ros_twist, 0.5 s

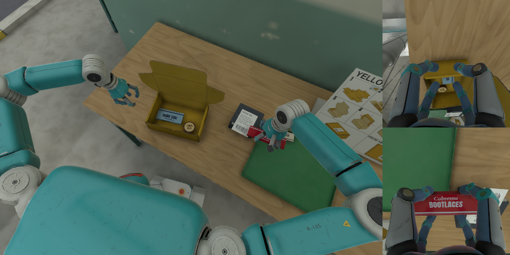R 443 -391 920, 1 1 -100, 82 57 1, 60, tips 0 -38 123, 39 0 123, 0 35 123, -37 0 122. L 459 197 953, 11 -21 -97, 74 67 -6, 40, tips 0 26 123, 26 0 123, 0 -27 123, -26 0 123. Base. Camera 130 -186 1632, 36 13 -92, 26 -96 -4

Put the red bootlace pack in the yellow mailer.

right_twist: {linear: {x: 0.031, y: 0.226, z: 0.026}, angular: {x: 0.00, y: 0.01, z: 0.22}}
right_gripper: {position: 0.045}
right_thumb: {thumb_x: 0.000, thumb_y: 0.000, thumb_z: 0.000}
right_index: {index_x: 0.000, index_y: 0.000, index_z: 0.000}
right_middle: {middle_x: 0.000, middle_y: 0.000, middle_z: 0.000}
right_ring: {ring_x: 0.000, ring_y: 0.000, ring_z: 0.000}
left_twist: {linear: {x: 0.000, y: 0.000, z: 0.000}, angular: {x: 0.00, y: 0.00, z: 0.00}}
left_gripper: {position: 0.040}
left_thumb: {thumb_x: 0.000, thumb_y: 0.000, thumb_z: 0.000}
left_index: {index_x: 0.000, index_y: 0.000, index_z: 0.000}
left_middle: {middle_x: 0.000, middle_y: 0.000, middle_z: 0.000}
left_ring: {ring_x: 0.000, ring_y: 0.000, ring_z: 0.000}
cmd_vel: {linear: {x: 0.000, y: 0.000}, angular: {z: 0.000}}
